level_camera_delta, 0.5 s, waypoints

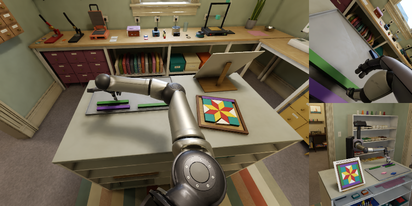R -216 484 501, 1 100 -1, 7 1 100, 32, tips 13 17 104, 20 62 105, 6 62 105, -9 34 55. Base. Head -50 47. Camera 556, 0 73 68, 100 0 0

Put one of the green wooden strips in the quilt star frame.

R450514507501481501499t500500500i500499500m500500500r500500501 B500500500 E501500
